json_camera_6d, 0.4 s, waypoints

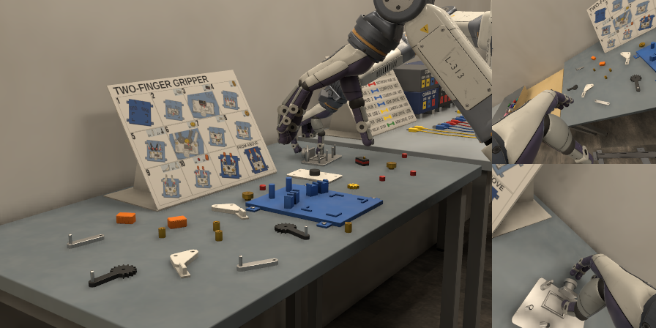R 179 -43 1862, 2 97 24, -86 -11 51, 49, tips 15 15 124, 24 79 125, 6 79 125, -10 40 66, -21 39 60. L 119 -41 950, 2 97 24, 94 6 -33, 96, tips 15 12 123, 21 -106 124, 4 -106 125, -13 -107 122, -28 -104 102. Base. Camera 1233, -2 -97 -24
{"right": {"position": [0.179, -0.043, 1.862], "rotation": [-0.518, 0.213, -0.829, -0.855, -0.106, 0.507], "gripper": 0.049, "thumb": [0.015, 0.015, 0.124], "index": [0.024, 0.079, 0.125], "middle": [0.006, 0.079, 0.125], "ring": [-0.010, 0.040, 0.066], "little": [-0.021, 0.039, 0.060]}, "left": {"position": [0.119, -0.041, 0.950], "rotation": [0.331, -0.230, 0.915, 0.943, 0.064, -0.325], "gripper": 0.096, "thumb": [0.015, 0.012, 0.123], "index": [0.021, -0.106, 0.124], "middle": [0.004, -0.106, 0.125], "ring": [-0.013, -0.107, 0.122], "little": [-0.028, -0.104, 0.102]}, "base": [0.000, 0.000, 0.000]}

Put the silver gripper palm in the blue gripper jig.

{"right": {"position": [0.179, -0.040, 1.863], "rotation": [-0.525, 0.212, -0.824, -0.851, -0.107, 0.514], "gripper": 0.047, "thumb": [0.015, 0.017, 0.124], "index": [0.024, 0.077, 0.125], "middle": [0.006, 0.077, 0.125], "ring": [-0.010, 0.040, 0.066], "little": [-0.021, 0.039, 0.060]}, "left": {"position": [0.120, -0.041, 0.950], "rotation": [0.331, -0.230, 0.915, 0.943, 0.064, -0.325], "gripper": 0.096, "thumb": [0.015, 0.012, 0.123], "index": [0.021, -0.106, 0.124], "middle": [0.004, -0.106, 0.125], "ring": [-0.013, -0.107, 0.122], "little": [-0.028, -0.104, 0.102]}, "base": [0.000, 0.000, 0.000]}
